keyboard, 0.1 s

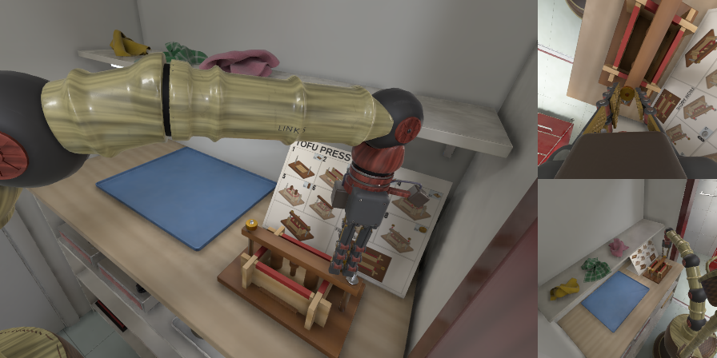R 166 380 339, -2 100 0, 14 0 99, 28. Base. Camera 554, 3 52 85, 100 -6 0

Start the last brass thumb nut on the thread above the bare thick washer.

> d1 s1 x28
